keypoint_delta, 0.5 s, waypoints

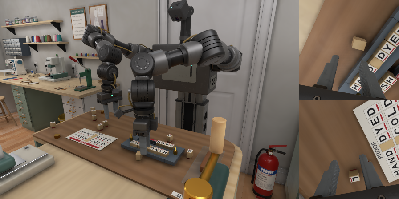R -190 339 821, 0 100 0, -72 0 -69, 36. L -23 360 569, 1 100 0, 22 0 97, 36. Base. Camera 433, -1 30 95, 100 2 0

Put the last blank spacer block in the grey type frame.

R413502617507500493493501510 L472510518500501500500500500 B500500500
